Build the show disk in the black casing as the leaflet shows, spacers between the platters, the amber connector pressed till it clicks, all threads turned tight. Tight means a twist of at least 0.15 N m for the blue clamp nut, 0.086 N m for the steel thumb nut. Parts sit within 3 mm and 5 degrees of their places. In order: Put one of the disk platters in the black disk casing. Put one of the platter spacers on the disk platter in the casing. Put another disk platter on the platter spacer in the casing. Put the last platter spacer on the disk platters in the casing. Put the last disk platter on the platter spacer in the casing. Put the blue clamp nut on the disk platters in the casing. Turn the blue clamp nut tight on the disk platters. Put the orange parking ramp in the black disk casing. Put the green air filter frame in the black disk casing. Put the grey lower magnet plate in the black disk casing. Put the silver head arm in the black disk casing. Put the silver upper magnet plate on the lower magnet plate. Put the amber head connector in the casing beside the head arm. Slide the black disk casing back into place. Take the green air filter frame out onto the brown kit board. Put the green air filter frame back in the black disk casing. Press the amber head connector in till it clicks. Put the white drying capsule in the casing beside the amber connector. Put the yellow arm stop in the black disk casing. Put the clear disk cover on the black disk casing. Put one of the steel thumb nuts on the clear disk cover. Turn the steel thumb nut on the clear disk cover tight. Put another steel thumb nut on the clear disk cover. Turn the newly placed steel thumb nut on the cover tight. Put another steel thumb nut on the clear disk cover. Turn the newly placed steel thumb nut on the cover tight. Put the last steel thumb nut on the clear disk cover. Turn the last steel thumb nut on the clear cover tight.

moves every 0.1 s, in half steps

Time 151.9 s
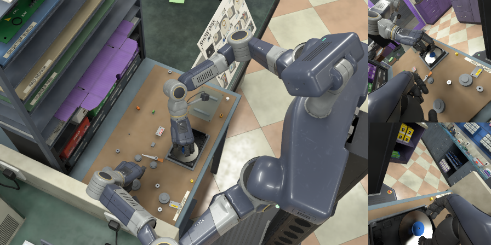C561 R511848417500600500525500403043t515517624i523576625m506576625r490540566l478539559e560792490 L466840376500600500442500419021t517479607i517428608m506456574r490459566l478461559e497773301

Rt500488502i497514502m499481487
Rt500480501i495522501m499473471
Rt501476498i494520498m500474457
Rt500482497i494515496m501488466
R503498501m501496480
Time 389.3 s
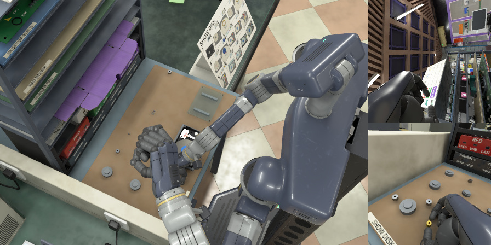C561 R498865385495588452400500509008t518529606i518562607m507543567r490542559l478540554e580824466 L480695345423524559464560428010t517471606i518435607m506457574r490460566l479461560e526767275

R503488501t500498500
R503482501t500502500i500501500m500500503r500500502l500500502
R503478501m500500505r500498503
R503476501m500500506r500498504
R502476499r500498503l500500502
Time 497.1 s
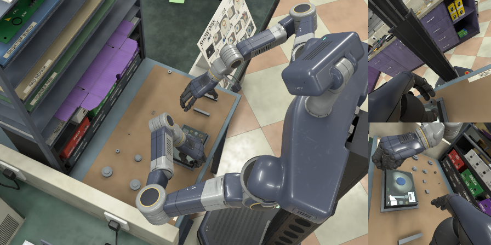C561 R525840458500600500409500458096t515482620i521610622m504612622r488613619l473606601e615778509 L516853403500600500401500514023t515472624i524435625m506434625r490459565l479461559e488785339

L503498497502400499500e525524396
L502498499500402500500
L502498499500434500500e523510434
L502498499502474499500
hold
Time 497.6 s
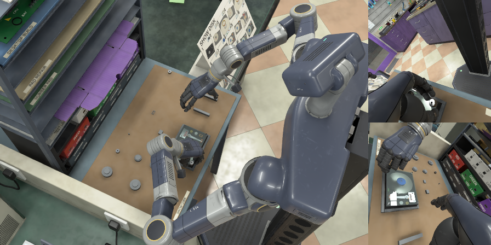C561 R525840458500600500409500458096t515482620i521610622m504612622r488613619l473606601e615778509 L516853403500600500410500456023t515472625i524435625m506434625r490459566l478461560e494789319

L502500499t500496500i500502500m500503500
Lt500494500i500505500m500505500
Lt500494500m500505500
Lt500494500i500505500m500505500
Li500505500m500505500
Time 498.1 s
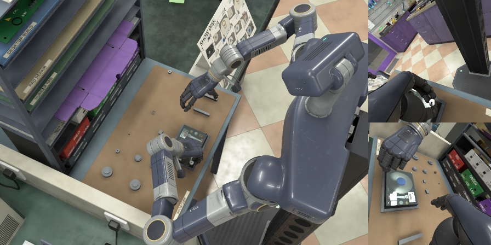C561 R525840458500600500409500458096t515482620i521610622m504612622r488613619l473606601e615778509 L516853403500600500410501456011t514466625i524440625m506441625r490459566l478461560e494789319

Lt501499499i500505500m500505500
Li500506500m500505500
Lt501491498i499503499m500502499
Lt502482495i499505497m500505497r500500498l501500498
Lt502475491i498508496m500507495r500500497
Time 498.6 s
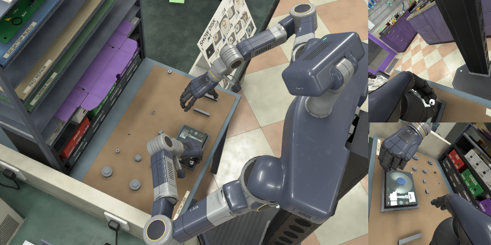C561 R525840458500600500409500458096t515482620i521610622m504612622r488613619l473606601e615778509 L516853403500600500410500456006t515464625i524442626m506444625r490459565l479461559e494789319

Li498510496m500508495l501500497
L502500499500502500500i497512496r500500497
L502498499498508501500t503482494m499507497r500500497l501500498
L504498498500522500500t503487496i498511496m499505498l500500498
L501498497500538500500r500500497l500500498
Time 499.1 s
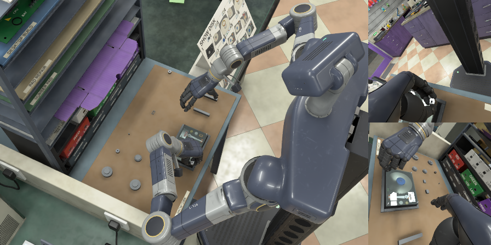C561 R525840458500600500409500458096t515482620i521610622m504612622r488613619l473606601e615778509 L516853403501600500405501467004t514463624i524441626m506445624r490460561l479460555e493789322

L501500497500560500500l500500498e478486561
L502500499500580500500t503486495r500499497l500499498
L502498499500588500500e479478593
L501498497500590500500t500485494r500499498l500499498
L501498497501592502500t497485495i497511496m501502499r500499498e492474592
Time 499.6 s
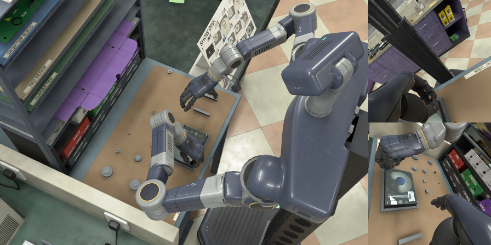C561 R525840459500600500409500458096t515482620i521610622m504612622r488613619l473606601e615778509 L516853403500600500410500543003t520462624i525441626m505448623r490459557l478459552e488784343

L501498497500590500500l500499498
L501498497500560500500t493487495i497513495m501499500r500499499
L502498495500522500500t493487495r499499499
Lt496485494i497515494m500499500
Lt498483493i497516494
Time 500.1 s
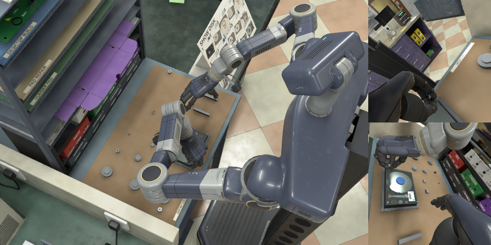C561 R525840459500600500409500458096t515482620i521610622m504612622r488613619l473606601e615778509 L516853403500600500431500572001t516461624i525441626m506449623r490457556l478458551e487781354

Lt498484494i497514495m500499500
Lt499494498i498505498m501500500
Lt500501500i499499500m500499500
Lt500502500i500498500m500498500
Lt500503500i500497500m500496500
Lt500504500i500496500m500494501
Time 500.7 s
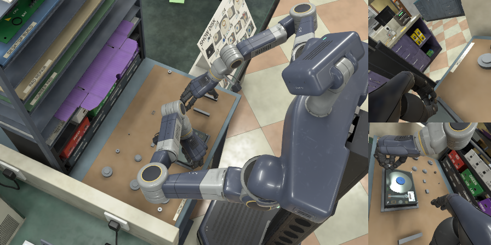C561 R525840459500600500409500458096t515482620i521610622m504612622r488613619l473606601e615778509 L516853403500600500431500572005t516464624i525438626m505449622r489457556l478458551e487781354

Lt499508500i500493500m501487502r500501504l500501503
Li499497499m501484503
Lm501484503r500502507l501502506
Li499502500m500495502l501501504
Lm500501501r500500504l500500503
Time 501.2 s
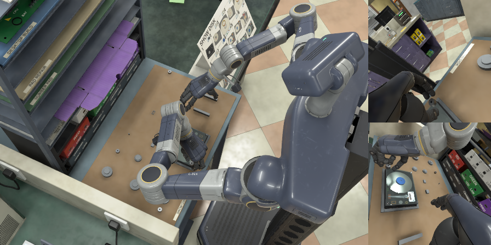C561 R525840458500600500409500458096t515482620i521610622m504612622r488613619l473606601e615778509 L516853402500600500431500572024t515471624i524434625m506431625r490459561l478460555e487781354

L502500499500492500500m500504500r500500502l500500502
L503500497500480500500r500500502
L504500494501450502500r500500502e498508457
L502500495501418502500l501500501
L500498496500402500500e507522406
